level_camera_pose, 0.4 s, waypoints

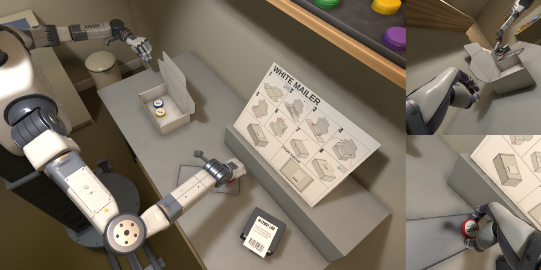R 107 939 448, 0 100 0, 72 0 70, 45, tips 15 15 124, 24 75 125, 7 75 125, -10 40 60, -21 40 55. L -279 864 1052, 51 77 -39, -61 64 47, 3, tips 15 -38 124, 23 -56 125, 7 -56 125, -10 -40 66, -22 -39 59. Base. Camera 997, 0 82 57, 100 0 0
R527735362500600500572500570045t500500500i500500500m500500500r500500500l500500500 L430716513551577461439564547003t500500500i500500500m500500500r500500500l500500500 B500500500

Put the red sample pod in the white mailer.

R516719372500600500574500568030t501516498i499492499m500492498r500500498l500501497 L430716513551577461439564547004t500500499m500500499l501500500
